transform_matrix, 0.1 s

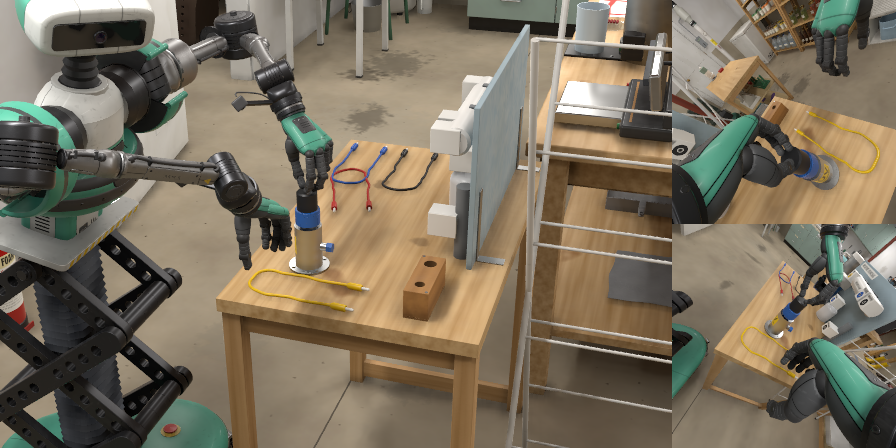R 435 -70 919, 1 -1 -100, 12 99 -1, 59, tips 15 10 124, 21 84 125, 4 84 125, -12 85 122, -27 84 111. L 436 169 945, 1 -1 -100, -86 50 -2, 11, tips 15 -36 123, 24 -61 125, 6 -62 125, -10 -40 66, -21 -39 60. Base. Camera 1073 -1441 1760, -30 83 -46, 94 33 -2
right matrix: -0.993 0.117 0.007 0.435 0.117 0.993 -0.006 -0.070 -0.008 -0.005 -1.000 0.919; gripper: 0.059; thumb: 0.015 0.010 0.124; index: 0.021 0.084 0.125; middle: 0.004 0.084 0.125; ring: -0.012 0.085 0.122; little: -0.027 0.084 0.111
left matrix: -0.502 -0.865 0.013 0.436 -0.865 0.502 -0.009 0.169 0.001 -0.015 -1.000 0.945; gripper: 0.011; thumb: 0.015 -0.036 0.123; index: 0.024 -0.061 0.125; middle: 0.006 -0.062 0.125; ring: -0.010 -0.040 0.066; little: -0.021 -0.039 0.060
base: 0.000 0.000 0.000

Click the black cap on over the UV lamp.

right matrix: -0.993 0.117 0.005 0.437 0.116 0.993 -0.007 -0.070 -0.006 -0.006 -1.000 0.918; ring: -0.012 0.086 0.122; little: -0.028 0.088 0.110
left matrix: -0.502 -0.865 0.000 0.436 -0.865 0.502 -0.005 0.170 0.004 -0.003 -1.000 0.925; gripper: 0.024; thumb: 0.014 -0.025 0.125; index: 0.025 -0.066 0.126; middle: 0.006 -0.064 0.126; little: -0.021 -0.039 0.059
base: 0.000 0.000 -0.001
